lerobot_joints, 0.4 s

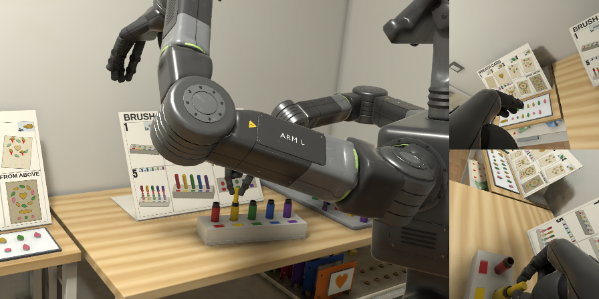R joints 101 36 -96 114 60 -61 58, 490 -44 124, 4 2 -100, 87 49 4, 1, tips 15 35 124, 17 57 126, 7 45 63, -10 43 56, -22 42 50. L joints 116 49 -61 91 -101 106 -142, 499 282 417, 0 0 -100, -100 0 0, 96, tips 15 12 123, 21 -106 124, 4 -106 125, -13 -107 122, -28 -104 102. Torso joints 237. Base. Camera -176 999 543, 55 -80 -25, -81 -58 8
{"right_j1.pos": 100.8, "right_j2.pos": 36.4, "right_j3.pos": -96.1, "right_j4.pos": 113.9, "right_j5.pos": 60.4, "right_j6.pos": -61.4, "right_j7.pos": 57.6, "right_grip.pos": 1, "right_thumb_x.pos": 15.0, "right_thumb_y.pos": 35.4, "right_thumb_z.pos": 124.4, "right_index_x.pos": 16.6, "right_index_y.pos": 56.7, "right_index_z.pos": 125.9, "right_middle_x.pos": 6.8, "right_middle_y.pos": 45.1, "right_middle_z.pos": 63.2, "right_ring_x.pos": -9.9, "right_ring_y.pos": 43.1, "right_ring_z.pos": 55.7, "right_little_x.pos": -21.9, "right_little_y.pos": 41.9, "right_little_z.pos": 50.4, "left_j1.pos": 116.1, "left_j2.pos": 49.0, "left_j3.pos": -61.4, "left_j4.pos": 90.7, "left_j5.pos": -100.8, "left_j6.pos": 106.1, "left_j7.pos": -142.5, "left_grip.pos": 100, "left_thumb_x.pos": 15.0, "left_thumb_y.pos": 12.0, "left_thumb_z.pos": 123.1, "left_index_x.pos": 21.1, "left_index_y.pos": -105.7, "left_index_z.pos": 124.2, "left_middle_x.pos": 4.0, "left_middle_y.pos": -106.2, "left_middle_z.pos": 125.3, "left_ring_x.pos": -12.6, "left_ring_y.pos": -106.9, "left_ring_z.pos": 121.5, "left_little_x.pos": -28.2, "left_little_y.pos": -104.4, "left_little_z.pos": 102.2, "t1.pos": 236.9, "forward.pos": 0.0, "left.pos": 0.0, "turn_left.pos": 0.0}

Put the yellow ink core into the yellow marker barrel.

{"right_j1.pos": 100.2, "right_j2.pos": 36.4, "right_j3.pos": -96.9, "right_j4.pos": 113.9, "right_j5.pos": 58.9, "right_j6.pos": -60.6, "right_j7.pos": 58.3, "right_grip.pos": 0, "right_thumb_x.pos": 16.8, "right_thumb_y.pos": 50.3, "right_thumb_z.pos": 119.5, "right_index_x.pos": 18.9, "right_index_y.pos": 40.7, "right_index_z.pos": 119.9, "right_middle_x.pos": 6.8, "right_middle_y.pos": 45.2, "right_middle_z.pos": 63.1, "right_ring_x.pos": -10.2, "right_ring_y.pos": 42.5, "right_ring_z.pos": 55.9, "right_little_x.pos": -21.5, "right_little_y.pos": 41.9, "right_little_z.pos": 50.3, "left_j1.pos": 116.2, "left_j2.pos": 48.9, "left_j3.pos": -61.4, "left_j4.pos": 90.7, "left_j5.pos": -100.8, "left_j6.pos": 106.1, "left_j7.pos": -142.5, "left_grip.pos": 100, "left_thumb_x.pos": 15.0, "left_thumb_y.pos": 12.0, "left_thumb_z.pos": 123.1, "left_index_x.pos": 21.1, "left_index_y.pos": -105.6, "left_index_z.pos": 124.2, "left_middle_x.pos": 4.0, "left_middle_y.pos": -106.2, "left_middle_z.pos": 125.3, "left_ring_x.pos": -12.6, "left_ring_y.pos": -106.9, "left_ring_z.pos": 121.5, "left_little_x.pos": -28.2, "left_little_y.pos": -104.4, "left_little_z.pos": 102.2, "t1.pos": 236.8, "forward.pos": 0.1, "left.pos": 0.0, "turn_left.pos": 0.0}
